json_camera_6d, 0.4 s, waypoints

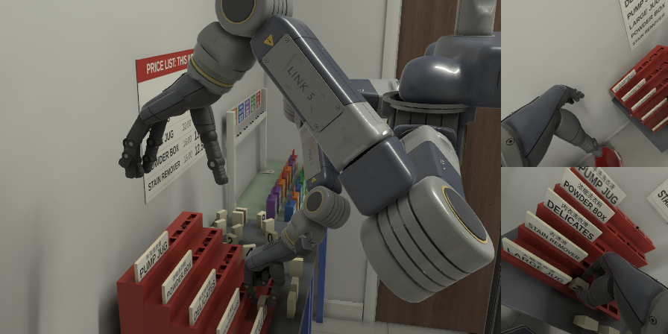R 24 268 1000, -3 96 29, -97 -10 22, 6, tips 15 32 124, 15 61 126, 6 45 65, -10 42 58, -21 41 53. L -93 5 659, 1 95 30, 92 11 -37, 96, tips 15 12 123, 21 -106 124, 4 -106 125, -13 -107 122, -28 -104 102. Base. Camera 610, 0 -96 -30
{"right": {"position": [0.024, 0.268, 1.000], "rotation": [-0.239, 0.274, -0.932, -0.971, -0.095, 0.221], "gripper": 0.006, "thumb": [0.015, 0.032, 0.124], "index": [0.015, 0.061, 0.126], "middle": [0.006, 0.045, 0.065], "ring": [-0.010, 0.042, 0.058], "little": [-0.021, 0.041, 0.053]}, "left": {"position": [-0.093, 0.005, 0.659], "rotation": [0.387, -0.276, 0.880, 0.922, 0.110, -0.371], "gripper": 0.096, "thumb": [0.015, 0.012, 0.123], "index": [0.021, -0.106, 0.124], "middle": [0.004, -0.106, 0.125], "ring": [-0.013, -0.107, 0.122], "little": [-0.028, -0.104, 0.102]}, "base": [0.000, 0.000, 0.000]}

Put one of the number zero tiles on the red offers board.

{"right": {"position": [0.025, 0.239, 0.998], "rotation": [-0.231, 0.278, -0.932, -0.973, -0.074, 0.219], "gripper": 0.011, "thumb": [0.015, 0.029, 0.124], "index": [0.015, 0.064, 0.126], "middle": [0.006, 0.044, 0.072], "ring": [-0.010, 0.039, 0.062], "little": [-0.021, 0.039, 0.056]}, "left": {"position": [-0.093, 0.005, 0.658], "rotation": [0.387, -0.275, 0.880, 0.922, 0.111, -0.371], "gripper": 0.096, "thumb": [0.015, 0.012, 0.123], "index": [0.021, -0.106, 0.124], "middle": [0.004, -0.106, 0.125], "ring": [-0.013, -0.107, 0.122], "little": [-0.028, -0.104, 0.102]}, "base": [0.000, 0.000, 0.000]}
